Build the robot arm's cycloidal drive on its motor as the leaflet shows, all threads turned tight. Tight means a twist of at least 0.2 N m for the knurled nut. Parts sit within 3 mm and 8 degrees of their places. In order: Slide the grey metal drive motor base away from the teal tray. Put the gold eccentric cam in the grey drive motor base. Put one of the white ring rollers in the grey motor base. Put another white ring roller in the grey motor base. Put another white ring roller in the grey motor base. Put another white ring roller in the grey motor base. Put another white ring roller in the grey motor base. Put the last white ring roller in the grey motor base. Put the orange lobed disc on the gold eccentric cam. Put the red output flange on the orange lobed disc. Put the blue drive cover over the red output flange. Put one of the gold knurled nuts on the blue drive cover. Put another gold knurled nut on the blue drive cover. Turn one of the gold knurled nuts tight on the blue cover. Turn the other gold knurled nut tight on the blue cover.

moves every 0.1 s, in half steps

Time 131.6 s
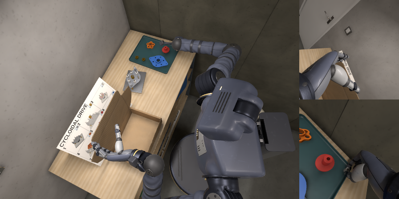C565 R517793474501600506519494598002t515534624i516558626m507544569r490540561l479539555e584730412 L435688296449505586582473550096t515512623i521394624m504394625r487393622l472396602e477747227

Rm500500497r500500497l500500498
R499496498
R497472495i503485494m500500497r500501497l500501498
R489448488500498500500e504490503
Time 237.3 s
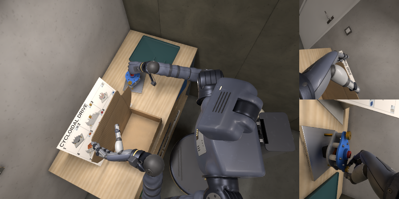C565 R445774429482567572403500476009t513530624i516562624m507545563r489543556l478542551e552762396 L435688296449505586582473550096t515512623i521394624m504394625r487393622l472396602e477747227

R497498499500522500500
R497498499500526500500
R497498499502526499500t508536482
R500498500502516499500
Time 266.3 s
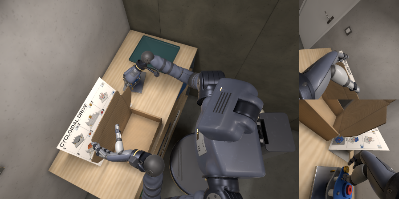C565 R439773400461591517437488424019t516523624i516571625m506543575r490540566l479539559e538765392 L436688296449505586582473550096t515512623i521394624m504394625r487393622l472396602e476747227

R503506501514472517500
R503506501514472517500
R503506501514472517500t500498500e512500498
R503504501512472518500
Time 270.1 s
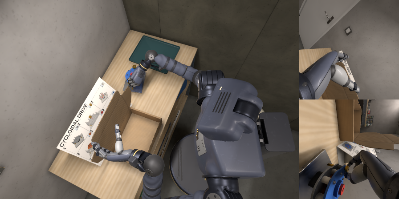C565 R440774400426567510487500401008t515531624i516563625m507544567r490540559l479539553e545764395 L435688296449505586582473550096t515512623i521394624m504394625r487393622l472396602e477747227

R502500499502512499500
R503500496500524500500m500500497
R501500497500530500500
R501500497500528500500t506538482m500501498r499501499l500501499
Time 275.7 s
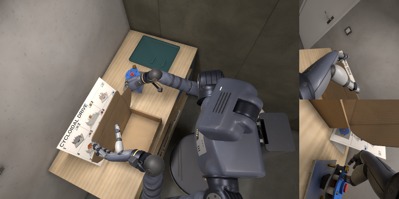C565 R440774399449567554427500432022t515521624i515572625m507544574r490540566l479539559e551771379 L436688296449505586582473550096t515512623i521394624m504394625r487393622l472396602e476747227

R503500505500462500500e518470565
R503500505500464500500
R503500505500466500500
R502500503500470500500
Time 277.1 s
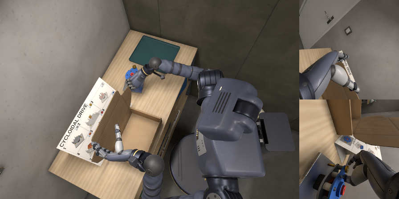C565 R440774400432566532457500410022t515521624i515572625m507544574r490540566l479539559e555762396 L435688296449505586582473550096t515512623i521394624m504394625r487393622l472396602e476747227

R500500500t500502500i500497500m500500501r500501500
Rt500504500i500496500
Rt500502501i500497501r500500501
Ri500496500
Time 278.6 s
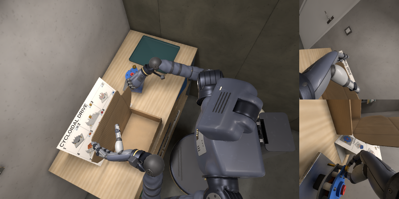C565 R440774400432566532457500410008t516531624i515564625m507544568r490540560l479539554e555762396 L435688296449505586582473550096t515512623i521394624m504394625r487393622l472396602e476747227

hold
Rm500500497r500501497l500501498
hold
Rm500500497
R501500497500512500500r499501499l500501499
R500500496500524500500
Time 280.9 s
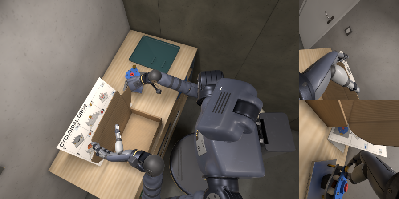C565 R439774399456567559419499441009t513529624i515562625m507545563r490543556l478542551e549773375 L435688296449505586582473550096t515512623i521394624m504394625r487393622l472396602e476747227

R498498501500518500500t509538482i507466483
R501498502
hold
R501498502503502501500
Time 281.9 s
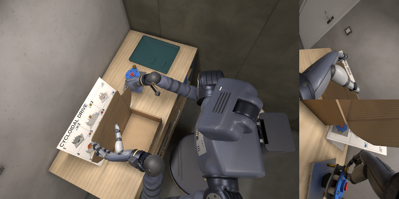C565 R439774399459567562416499445012t514528624i516564625m507545563r490543556l478542551e547774371 L435688296449505586582473550096t515512623i521394624m504394625r487393622l472396602e476747227

Rt499497500i499502500
Rt500496500i500503500
Rt501493500i500507500m500499505r500498503l501498503
Rt501495500i499508500m499499506r500499503l500499503
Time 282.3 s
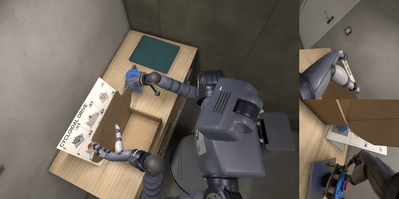C565 R439774400459566563416499446020t514523624i516570625m507544565r490542557l478541552e547774370 L436688296449505586582473550096t515512623i521394624m504394625r487393622l472396602e476747227

Rt501498500i499505500m499500506r500499505l500499504
Ri499500500m499500506r500499503l500499502
Ri500498500m500499505r500497504l501497504
Rr500498504l501498503
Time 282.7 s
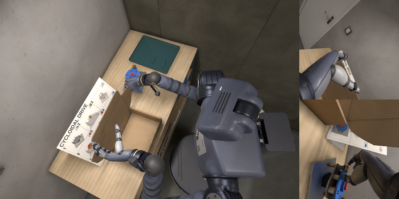C565 R439774399459567562416499446021t515522624i515572625m506543573r490540562l478539556e547774370 L435688296449505586582473550096t515512623i521394624m504394625r487393622l472396602e476747227

R503496501m500500502r500499505l501499503
R505478504r500500502
R510458510r500500502
R517448514499500498500m500500501l500501501e487494521
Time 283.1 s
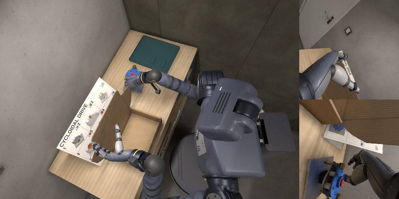C565 R441768401459567562416499446021t515522624i515572625m506543574r490540566l479538559e546774373 L435688296449505586582473550096t515512623i521394624m504394625r487393622l472396602e476747227

R527446515t501496500i500504500e491492525
R546440520495496496500t501487500i500513500e505488538
R566436525490494494500t500488500i500512500
R578436530489492492500
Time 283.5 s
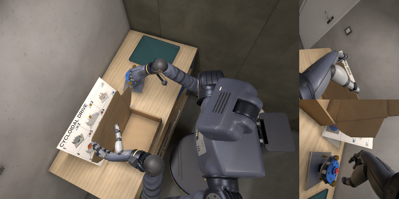C565 R452755405459571558418499443037t515511624i515583625m506543574r490540566l479539559e547771380 L435688296449505586582473550096t515512623i521394624m504394625r487393622l472396602e476747227

R584440531489492492500
R580442529489492492500e518476545
R574446526491494491500e509478541
R557458521493496492500
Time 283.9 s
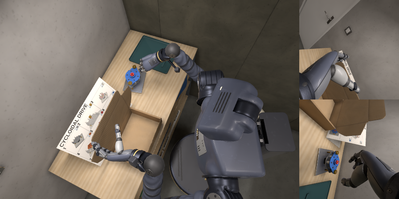C565 R469743411460576551421499439040t515509624i515584625m506543574r490540566l479539559e552766390 L436688296449505586582473550096t515512623i521394624m504394625r487393622l472396602e477748227

R541470516494496494500
R521484509
hold
R502500499
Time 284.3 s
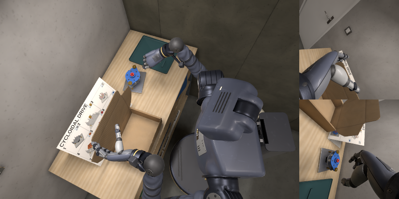C565 R472740412461578548422499437040t515509624i515584625m506543574r490540566l479539559e552764394 L436688296449505586582473550096t515512623i521394624m504394625r487393622l472396602e476747227

hold
R500500500
hold
hold
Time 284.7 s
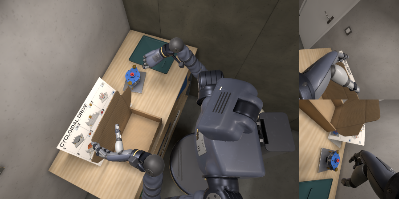C565 R473740412461578548422500437040t515509624i515584625m506543574r490540566l479539559e552764394 L436688296449505586582473550096t515512623i521394624m504394625r487393622l472396602e476747227

hold
hold
hold
hold
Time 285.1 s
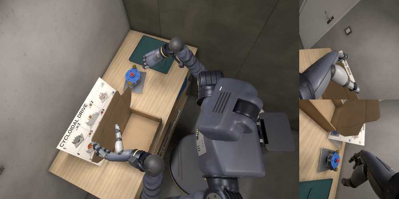C565 R473740412461578548422500437040t515509624i515584625m506543574r490540566l479539559e552764394 L435688296449505586582473550096t515512623i521394624m504394625r487393622l472396602e476747227

done
